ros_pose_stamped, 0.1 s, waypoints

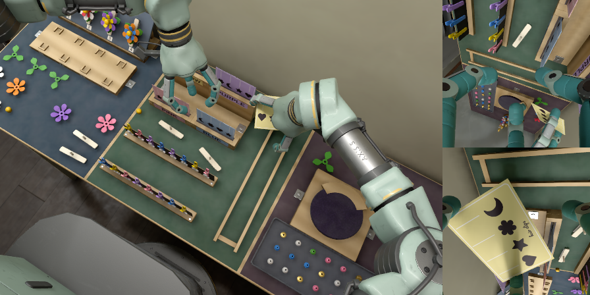R 609 -95 153, 23 25 -94, -84 55 -5, 120, tips 0 -72 147, 54 31 148, -61 35 147. L 521 78 223, -20 -33 -92, 68 64 -37, 47, tips 0 32 147, 27 -16 147, -27 -16 146. Base. Camera 224 -139 897, 32 16 -93, 51 -86 3
right_pose: {position: {x: 0.6087, y: -0.0954, z: 0.1527}, orientation: {x: -0.473, y: 0.864, z: 0.057, w: 0.162}}
right_gripper: {position: 0.1204}
right_thumb: {thumb_x: 0.0000, thumb_y: -0.0721, thumb_z: 0.1469}
right_index: {index_x: 0.0539, index_y: 0.0307, index_z: 0.1477}
right_middle: {middle_x: -0.0610, middle_y: 0.0355, middle_z: 0.1467}
left_pose: {position: {x: 0.5208, y: 0.0779, z: 0.2227}, orientation: {x: -0.379, y: -0.904, z: 0.194, w: 0.028}}
left_gripper: {position: 0.0472}
left_thumb: {thumb_x: 0.0000, thumb_y: 0.0318, thumb_z: 0.1468}
left_index: {index_x: 0.0272, index_y: -0.0158, index_z: 0.1467}
left_middle: {middle_x: -0.0272, middle_y: -0.0158, middle_z: 0.1464}
base: {forward: 0.0000, left: 0.0000, turn_left: 0.000}

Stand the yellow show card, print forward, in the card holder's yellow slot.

right_pose: {position: {x: 0.5886, y: -0.0851, z: 0.1618}, orientation: {x: -0.518, y: 0.828, z: 0.074, w: 0.202}}
right_gripper: {position: 0.1062}
right_thumb: {thumb_x: 0.0000, thumb_y: -0.0680, thumb_z: 0.1476}
right_index: {index_x: 0.0537, index_y: 0.0308, index_z: 0.1478}
right_middle: {middle_x: -0.0576, middle_y: 0.0302, middle_z: 0.1477}
left_pose: {position: {x: 0.5140, y: 0.0613, z: 0.2380}, orientation: {x: -0.317, y: -0.920, z: 0.228, w: 0.038}}
left_gripper: {position: 0.0477}
left_thumb: {thumb_x: 0.0000, thumb_y: 0.0325, thumb_z: 0.1466}
left_index: {index_x: 0.0280, index_y: -0.0160, index_z: 0.1467}
left_middle: {middle_x: -0.0279, middle_y: -0.0160, middle_z: 0.1464}
base: {forward: 0.0007, left: -0.0004, turn_left: -0.001}
